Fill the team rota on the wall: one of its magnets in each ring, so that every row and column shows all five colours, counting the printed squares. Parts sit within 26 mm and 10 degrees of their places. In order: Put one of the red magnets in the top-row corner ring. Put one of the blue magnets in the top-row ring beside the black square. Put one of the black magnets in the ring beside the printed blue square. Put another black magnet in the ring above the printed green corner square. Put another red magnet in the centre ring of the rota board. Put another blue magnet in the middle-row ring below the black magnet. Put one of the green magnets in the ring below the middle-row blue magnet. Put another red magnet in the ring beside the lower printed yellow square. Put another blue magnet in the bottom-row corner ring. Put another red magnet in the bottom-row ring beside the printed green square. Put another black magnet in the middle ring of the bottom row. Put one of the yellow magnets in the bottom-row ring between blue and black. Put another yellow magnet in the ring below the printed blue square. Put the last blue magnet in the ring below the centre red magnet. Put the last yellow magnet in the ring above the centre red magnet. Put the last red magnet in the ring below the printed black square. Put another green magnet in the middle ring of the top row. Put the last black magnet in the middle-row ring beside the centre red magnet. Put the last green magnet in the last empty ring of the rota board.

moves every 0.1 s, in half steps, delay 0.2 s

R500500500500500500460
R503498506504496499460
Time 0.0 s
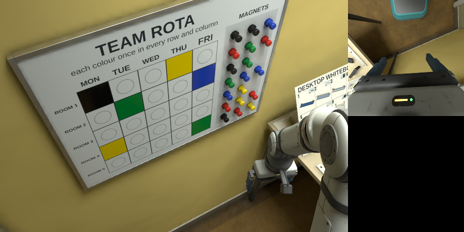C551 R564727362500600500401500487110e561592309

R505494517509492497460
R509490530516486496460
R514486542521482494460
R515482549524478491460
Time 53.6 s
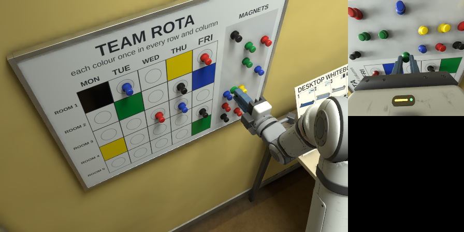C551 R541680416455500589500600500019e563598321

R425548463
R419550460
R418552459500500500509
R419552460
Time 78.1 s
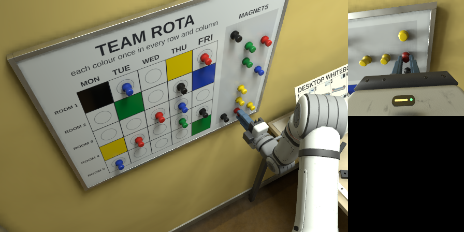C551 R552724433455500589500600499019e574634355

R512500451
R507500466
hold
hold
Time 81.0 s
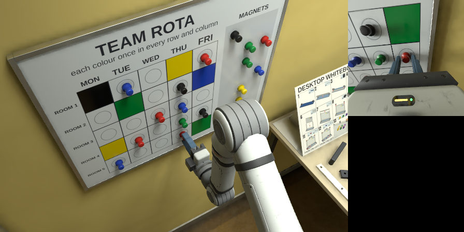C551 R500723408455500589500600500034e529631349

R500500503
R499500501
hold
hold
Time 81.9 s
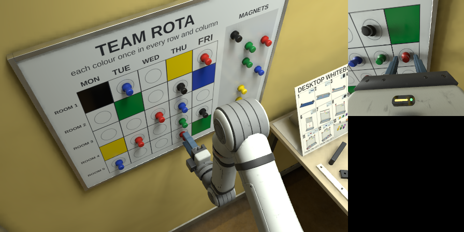C551 R503723405455500589500600500042e531630349

R587500526
R592500543
R592500549
R590502550
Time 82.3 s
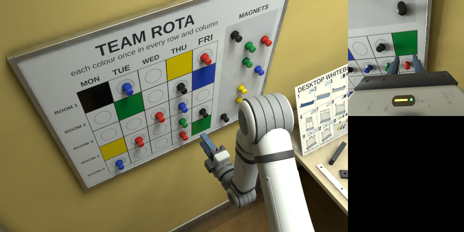C551 R521723409455500589500600499035e548630353

R583502545
R569502539
R544500530
R520500522
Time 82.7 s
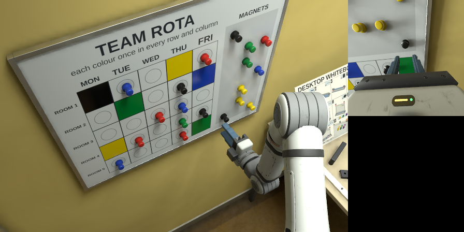C551 R539724418455500589500600500035e565631354

R507500513
hold
hold
hold
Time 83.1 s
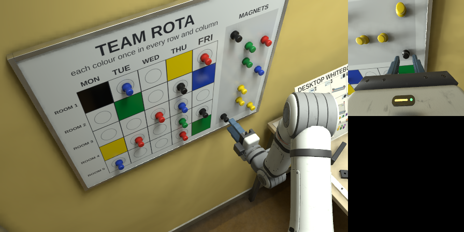C551 R542724422455501589500600499035e567632354

hold
R491498517
R482498530
R483500526
R494500514500500500465
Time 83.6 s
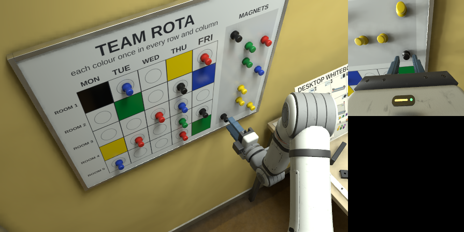C551 R540723426455500589500600499035e565632355

R498500504
R497498503
hold
hold
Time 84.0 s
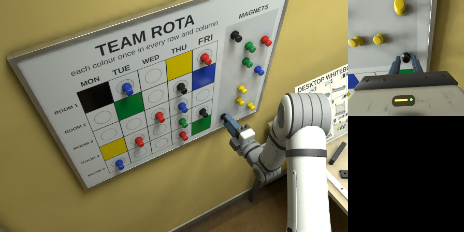C551 R539724427455501589500600499020e564632355

R500498500
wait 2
R501498499
R508498488
R514498474
R516498455
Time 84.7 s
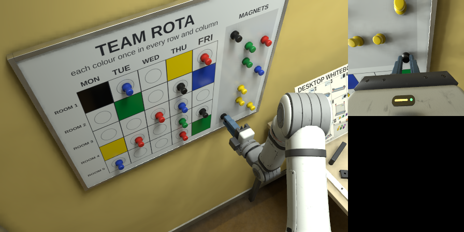C551 R539724426455501589500600499019e565632355

R512500451
R508500468
R503500489
hold
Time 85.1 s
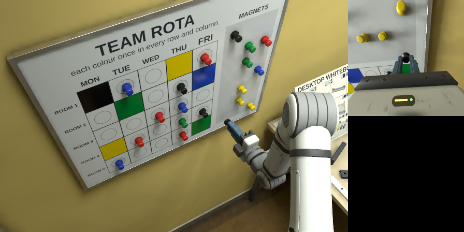C551 R542723418455501589500600499019e568631354

hold
R476500489501500501509
R450500476
R425498463
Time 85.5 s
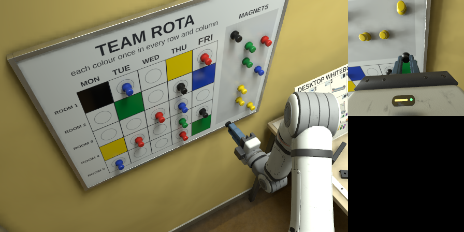C551 R541723417455500589500600500019e566631354

R411498454
R404498450
R401498453500500500509
R401498453
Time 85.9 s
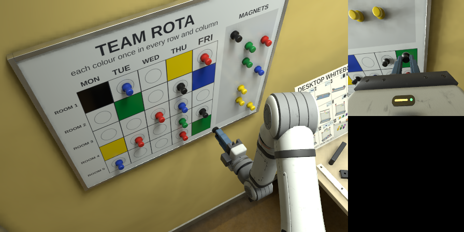C551 R522723408455500589499600500019e549631353

R403500451
R406498451
R408498457
R413498477
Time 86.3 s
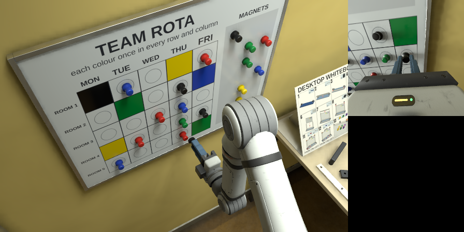C551 R500723397455500590499600500020e526630347

R421500500
R447500516
R475500523500500497500
R492500518
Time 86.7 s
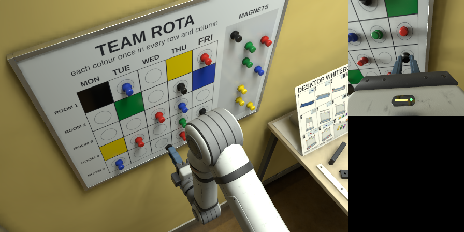C551 R484723396456500590499600500020e513630340

R497500511
R498500504
R497502500500500500509
R497502500500500500500
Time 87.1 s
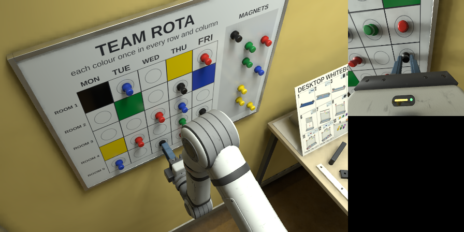C551 R483723399456500590500600500020e513630341

R497500500500500500497
hold
hold
R503498500500500500500
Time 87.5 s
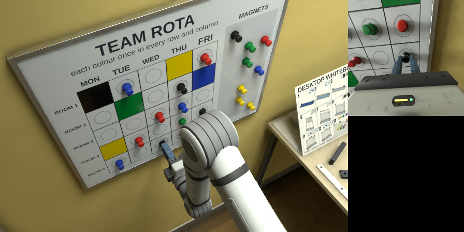C551 R482723399455500590500600500020e513631340

R501502499
R499500501499500499506
R498500504
R497500506500500500514
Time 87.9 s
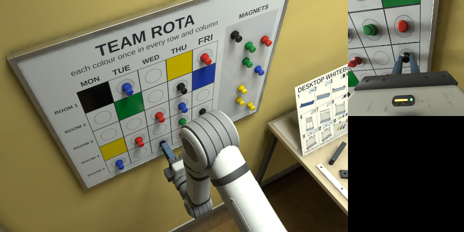C551 R483723399455500590500600500019e513631340

R497500506
R498498504500500500509
R498498504
hold
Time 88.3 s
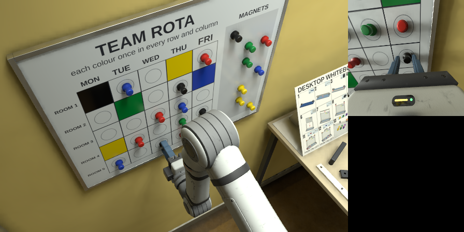C551 R482723400455500590500600500042e513631341

hold
hold
hold
hold
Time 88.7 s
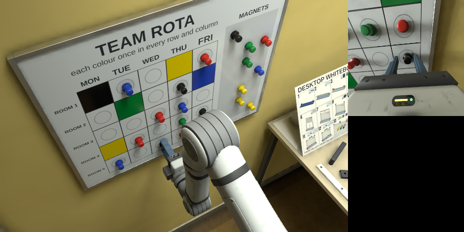C551 R482723400455500590500600500042e513630341

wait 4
R516504477
R535506459
R558504471
R575502498500500500493
R590500526
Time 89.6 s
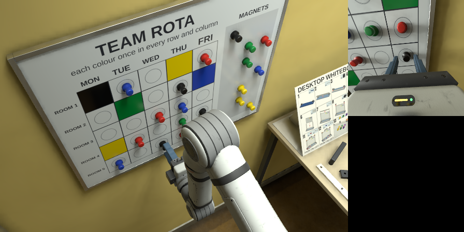C551 R487724395455500589500600500042e515631342

R595498543
R596500550
R596500550
R596498550
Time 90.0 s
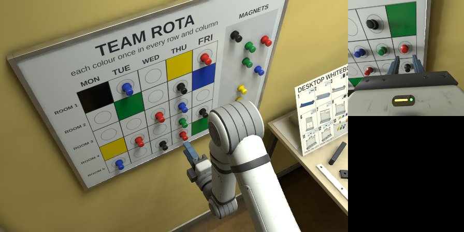C551 R507724401455500590500600500035e535631351

R596498550
R596498550
R596500550
R596500550499500501500
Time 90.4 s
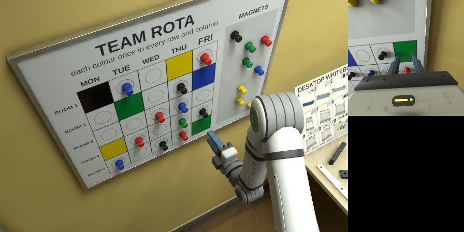C551 R528724412455500589501600500035e557631354

R596500550
R596500550
R596498550
R586498546
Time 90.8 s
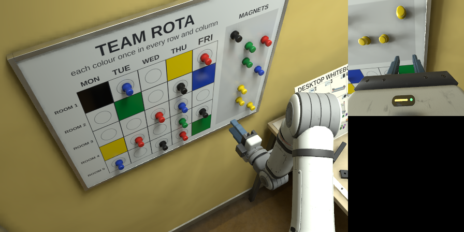C551 R552724425455500589500600499035e575633354

R572500539
R546500531
R520498525
R507498513
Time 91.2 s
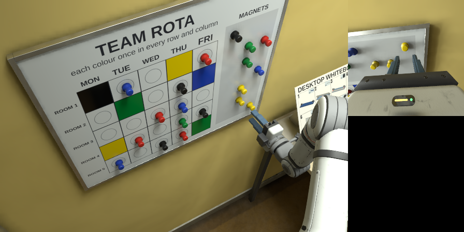C551 R567724433455500589500600500035e585635353

hold
R500500500
hold
hold
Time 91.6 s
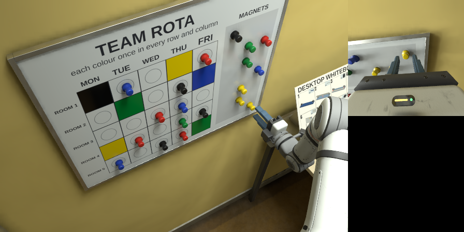C551 R568724435455501589500600499035e585636353

hold
R492498515
R483498529
R485500525
R492500512500500500465
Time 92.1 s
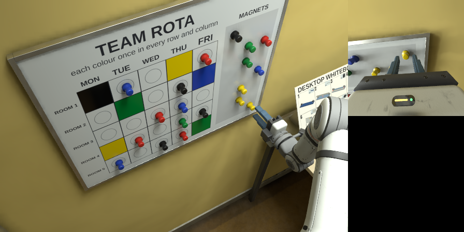C551 R566724438455500589500600499035e584637354

R497498506
hold
hold
hold
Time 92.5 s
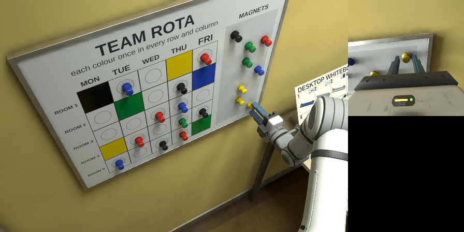C551 R565723440455500589500600499028e583637354

hold
hold
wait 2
R508498488
R514498474
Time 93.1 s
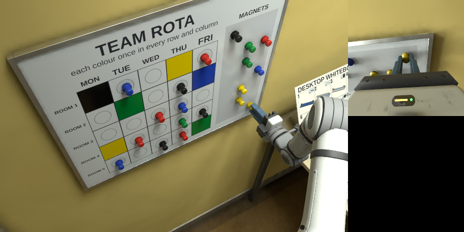C551 R565724440455501589500600499019e583637354

R516498455
R512500451
R507500469
hold
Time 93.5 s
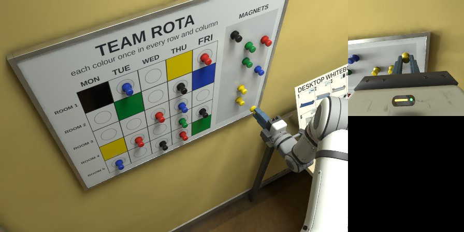C551 R568724432456501590500600499019e586635352

R499500499
hold
R497498497500500500509
R478500488
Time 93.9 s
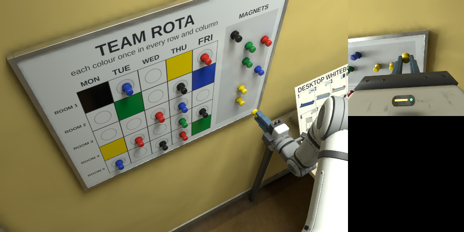C551 R568723431455500589500600499019e586635352

R453500476
R426498465
R408498454
R401498450501500501509
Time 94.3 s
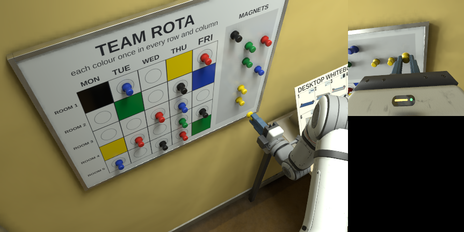C551 R559724426455501590500600499019e580633353

R401498450
R403500451
R401500450
R401500450
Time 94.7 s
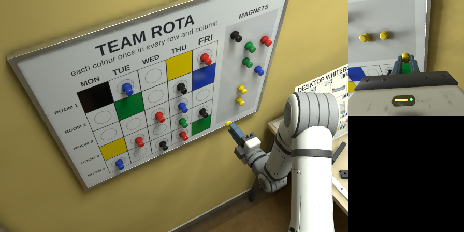C551 R537723415456500590499600500019e563631354

R401498450501500499500
R401498450
R401498450
R403500451
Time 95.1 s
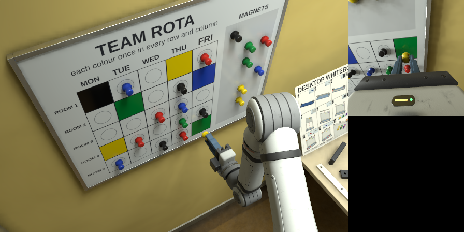C551 R515723404456500590500600500020e541630352

R403500451
R401500450
R401498450
R406498451
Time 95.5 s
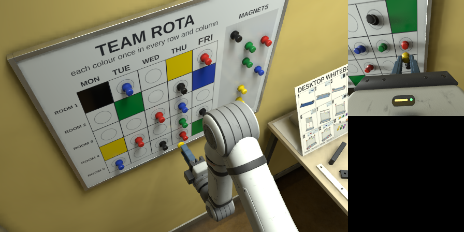C551 R491723392456500590500600500020e518631344

R408500457
R412500476
R421498500
R448498518
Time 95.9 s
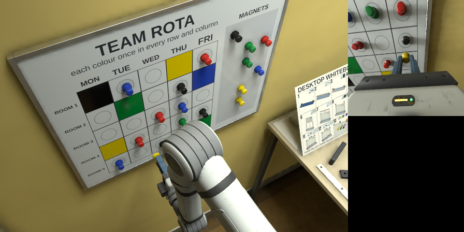C551 R473723385456500590499600500020e501631331

R475500523
R491500517499498499500
R495500510
hold
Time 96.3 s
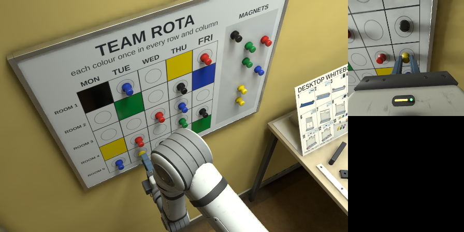C551 R465723389455500589500600500020e499631329

hold
R498500504500500500510
R497500506500500500514
R497500508
R497500508500500500520
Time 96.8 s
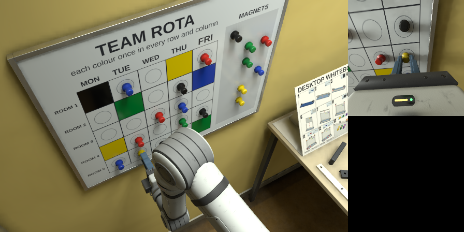C551 R465723389455501589500600499020e499631330

R498498504
hold
hold
hold
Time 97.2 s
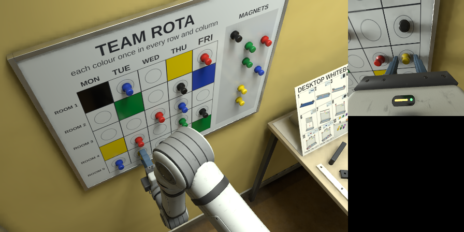C551 R464723391455500589500600500042e499631330

R500500500
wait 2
R516500479
R535498462
R556492472
R574490497501500501493
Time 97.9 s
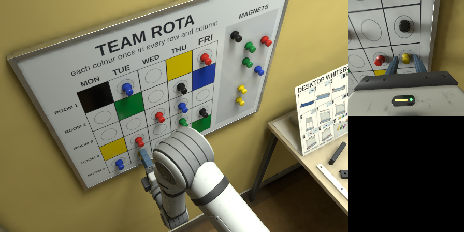C551 R467723388455501589500600499042e499630329

R585488524
R589486540
R589484546
R589484546
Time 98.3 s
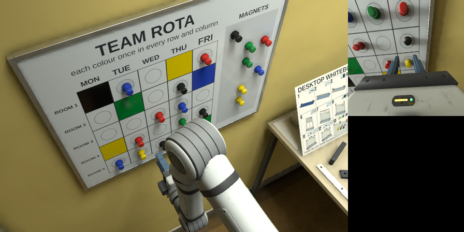C551 R486721390455500589500600500035e512628338

R589484546
R589486546
R589484548
R589484548
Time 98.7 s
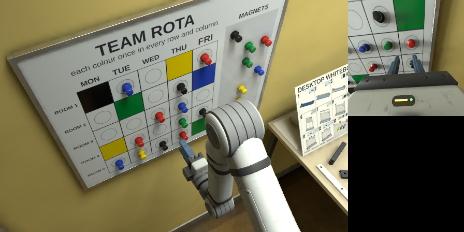C551 R503718399455500589500600500035e533624346

R589484546
R589486546
R587484547
R587484547
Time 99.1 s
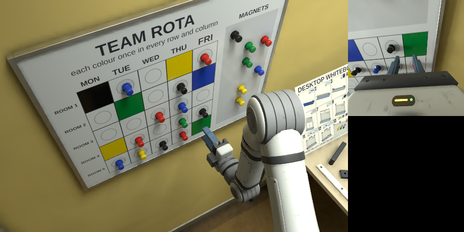C551 R525714411455500589500600500035e553622348

R589484546
R588486544
R579488541
R567488536
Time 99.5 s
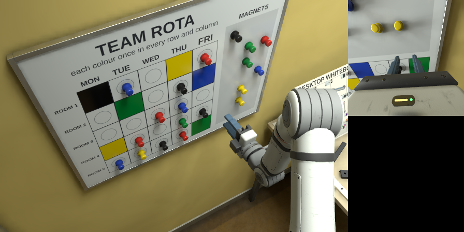C551 R542711419455500589500600500035e568621346

R543492531
R520498525
R507500513
hold
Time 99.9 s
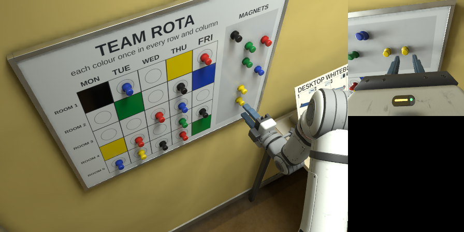C551 R554709427455500589500600500035e575621346

hold
hold
hold
hold
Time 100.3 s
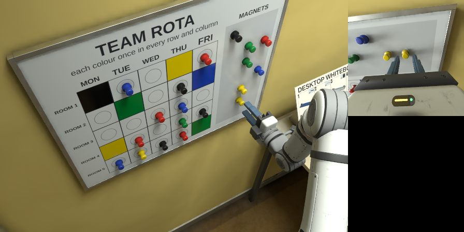C551 R555709428455500589500600500035e575621346

R490498515
R481494529
R483496526
R492498512500500500465
R500498506
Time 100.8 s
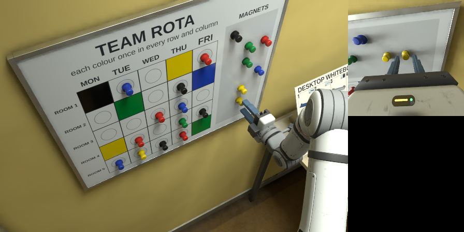C551 R552708432455500589500600500035e573622347

R498500504
hold
hold
hold
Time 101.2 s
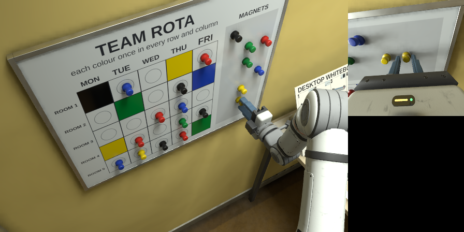C551 R552709433455500589500600500020e572622347

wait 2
R503498497
R508498488
R512498472
R516494458
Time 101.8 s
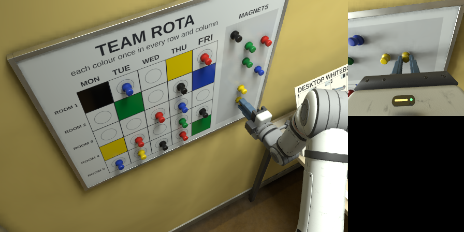C551 R552708433455500589500600500019e573622347

R513494452
R508496468
hold
R500500500
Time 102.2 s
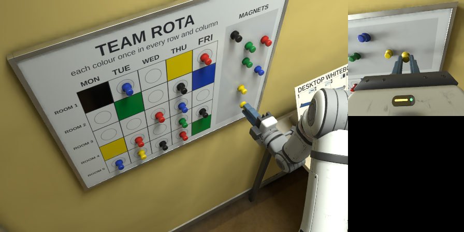C551 R555708424455500589500600500019e575619344

hold
R497496497500500500509
R483486491
R465474483
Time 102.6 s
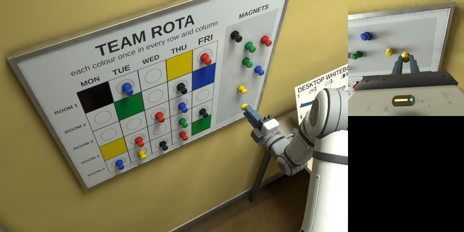C551 R555707424455500589500600500019e575619344

R447462475
R436450469500500500509
R430446466
R429446465
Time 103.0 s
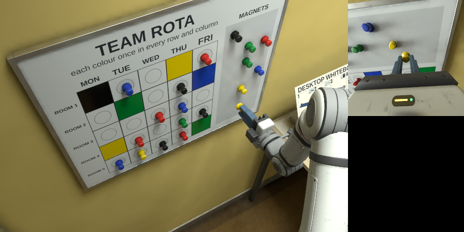C551 R546701420455500589500600500019e567611338

R430448466
R432450471
R431454488
R435462506
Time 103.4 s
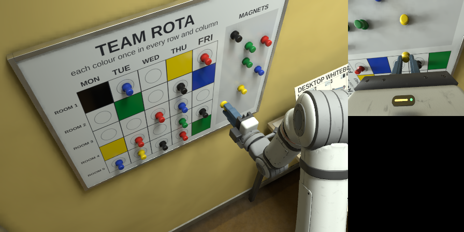C551 R531690413455500590500600500019e557601326

R455478520
R478492523
R491498519
R497500511
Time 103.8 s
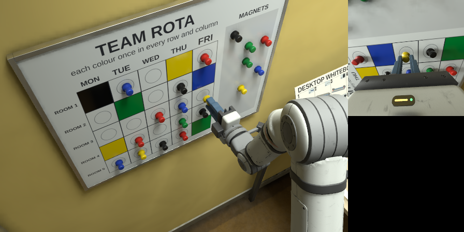C551 R519683414455500589500600500019e551599322

R498500504
hold
hold
R498500504500500500510
